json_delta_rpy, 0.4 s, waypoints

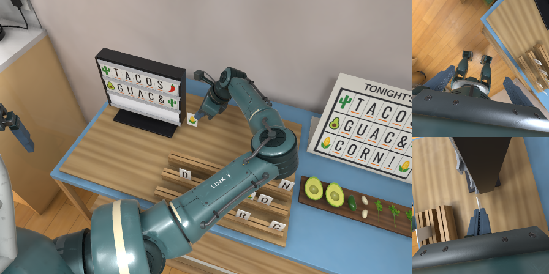R 485 -479 137, 27 37 -89, 81 -58 0, 1. L 288 -7 380, 0 0 -100, 0 -100 0, 110. Base. Camera -98 -272 832, 56 -23 -80, -30 -95 7

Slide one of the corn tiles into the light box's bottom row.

{"right": {"position": {"x": 11.7, "y": 18.7, "z": -7.9}, "rotation": {"roll": -0.3, "pitch": 0.2, "yaw": 0.0}, "grip": 0.00}, "left": {"position": {"x": 0.3, "y": 0.2, "z": -0.1}}, "base": {"forward": 0.1, "left": 0.1, "turn_left": 0.0}}
